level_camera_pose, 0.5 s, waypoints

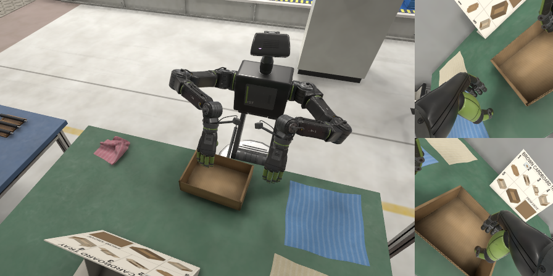R 3 883 699, 1 99 10, -21 10 -97, 41, tips 15 19 124, 21 75 125, 4 75 125, -12 76 122, -27 78 109. L 237 887 628, 5 99 10, 41 -11 90, 42, tips 15 -18 125, 21 -75 126, 4 -76 126, -13 -76 122, -28 -77 109. Base. Camera 1014, -1 73 68, 100 2 0
R501721425501599510479510403041t500500500i500500500m500500500r500500500l500500500 L559722407505599510541489590042t500500500i500500500m500500500r500500500l500500500 B500500500

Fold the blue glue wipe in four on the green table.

R501721425502599510479510403041 B473646505
